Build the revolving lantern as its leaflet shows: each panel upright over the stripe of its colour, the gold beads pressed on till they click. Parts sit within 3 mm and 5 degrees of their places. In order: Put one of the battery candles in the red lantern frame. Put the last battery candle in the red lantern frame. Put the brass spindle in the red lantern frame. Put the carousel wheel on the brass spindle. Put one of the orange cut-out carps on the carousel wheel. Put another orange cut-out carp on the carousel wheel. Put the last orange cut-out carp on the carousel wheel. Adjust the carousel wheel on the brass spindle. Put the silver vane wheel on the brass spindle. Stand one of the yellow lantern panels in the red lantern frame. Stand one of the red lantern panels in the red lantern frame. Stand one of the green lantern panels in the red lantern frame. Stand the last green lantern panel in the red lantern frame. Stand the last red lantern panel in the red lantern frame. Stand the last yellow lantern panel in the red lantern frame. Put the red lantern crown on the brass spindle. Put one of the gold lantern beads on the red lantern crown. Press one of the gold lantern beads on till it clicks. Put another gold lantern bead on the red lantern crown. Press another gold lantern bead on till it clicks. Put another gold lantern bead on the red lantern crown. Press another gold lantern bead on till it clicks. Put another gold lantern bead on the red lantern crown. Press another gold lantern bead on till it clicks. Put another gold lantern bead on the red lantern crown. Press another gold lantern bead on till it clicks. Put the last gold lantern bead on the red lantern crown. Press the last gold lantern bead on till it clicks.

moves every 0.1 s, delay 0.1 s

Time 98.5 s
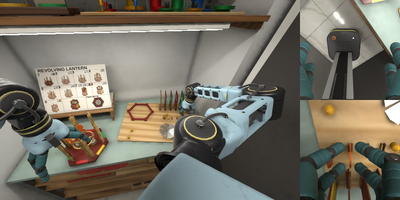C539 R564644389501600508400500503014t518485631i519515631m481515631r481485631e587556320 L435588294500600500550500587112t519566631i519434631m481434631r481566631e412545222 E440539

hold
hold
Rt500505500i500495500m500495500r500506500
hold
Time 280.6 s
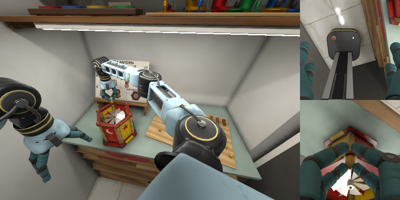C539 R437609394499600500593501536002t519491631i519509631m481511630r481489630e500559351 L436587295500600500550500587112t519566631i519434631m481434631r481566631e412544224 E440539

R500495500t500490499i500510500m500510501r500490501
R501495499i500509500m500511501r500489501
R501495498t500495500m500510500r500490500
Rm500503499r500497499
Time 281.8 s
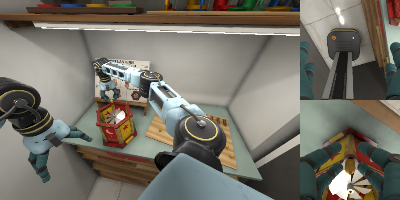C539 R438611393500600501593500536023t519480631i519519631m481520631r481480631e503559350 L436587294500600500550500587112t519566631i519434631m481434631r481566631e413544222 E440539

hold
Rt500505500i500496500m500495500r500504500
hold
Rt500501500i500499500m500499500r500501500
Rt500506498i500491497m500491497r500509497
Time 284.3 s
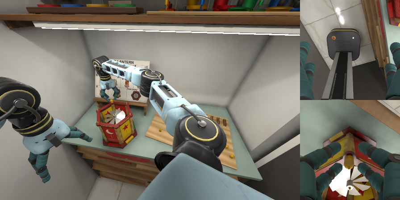C539 R439606392500600501593500536024t519480631i519520631m481520631r481480631e506557352 L436587294500600500550500587112t519566631i519434631m481434631r481566631e413544222 E440539

R554486484500509500500
R565499482499511500500m500502500r500498500
R571507480499512500500
R572512480499512499500
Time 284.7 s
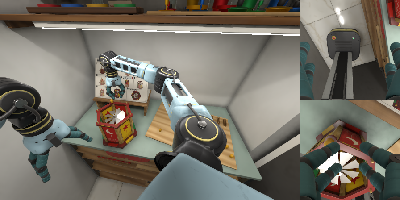C539 R455602388499600502596500526028t519478631i519522631m481522631r481478631e528558355 L436587294500600500550500587112t519566631i519434631m481434631r481566631e413544222 E440539

R570517480499512499500
R566526480498512499500
R561536482498511499500
R557545483498510500500
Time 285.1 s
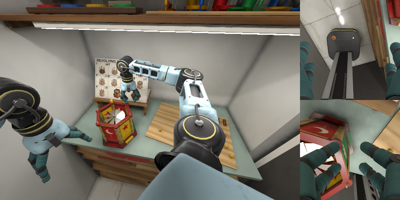C539 R478610382500600501599500513029t519478631i519523631m481522631r481478631e549558352 L436587294500600500550500587112t519566631i519434631m481434631r481566631e413544222 E440539

R554549484499509500500
R553551485499509500500
R553551485500509499500
R553551485500509500500e531494481
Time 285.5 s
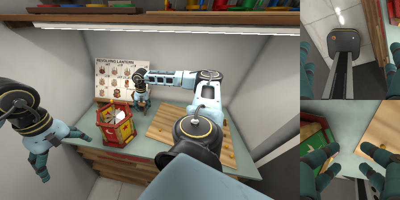C539 R492624379500600501600500504029t519478631i519523631m481522631r481478631e563555345 L436587294500600500550500587112t519566631i519434631m481434631r481566631e412544222 E440539

R553551484500509500500
R551549485499509500500
R548547485499508500500
R542540488500507500500
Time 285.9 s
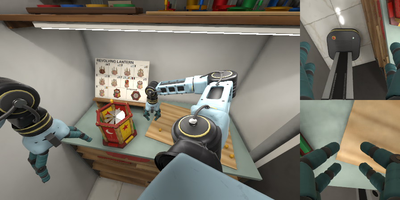C539 R508640375500600500600500494029t519478631i519523631m481522631r481478631e570553340 L436587294500600500550500587112t519566631i519434631m481434631r481566631e412544222 E440539

R533531490500505500500
R522520493500504500500
R513511495
hold
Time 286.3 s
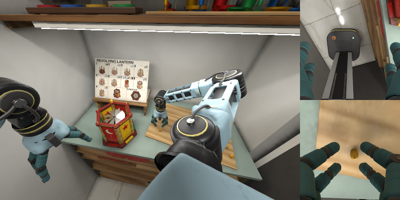C539 R518650372500600500599500489029t519478631i519523631m481522631r481478631e572552338 L436587294500600500550500587112t519566631i519434631m481434631r481566631e412544222 E440539

hold
hold
hold
R501507499
R501516500
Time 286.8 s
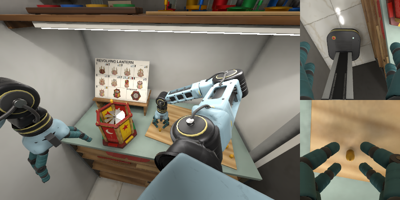C539 R519651372500600500599500488029t519478631i519523631m481522631r481478631e572552338 L436587294500600500550500587112t519566631i519434631m481434631r481566631e412544222 E440539

R501523500
R501524500501500500500
R500518499
hold
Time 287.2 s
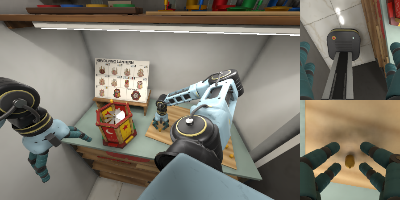C539 R519657372500600500599500488029t519478631i519523631m481522631r481478631e569554341 L436587294500600500550500587112t519566631i519434631m481434631r481566631e412544222 E440539

hold
Rt500506500i500494500m500495500r500505500
hold
Rt500506500m500495500
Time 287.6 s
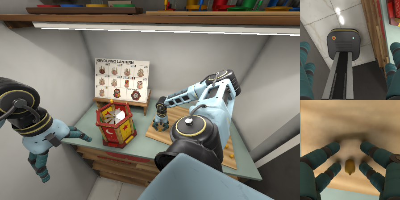C539 R519659372500600500599500488024t519480631i519520631m481521631r481479631e569554341 L436587294500600500550500587112t519566631i519434631m481434631r481566631e412544222 E440539

Ri500496500m500495500r500505500
Rt500505498i500492497m500493498r500507498
Rt500501500i500498500m500498500r500503500
R501498499m500499500
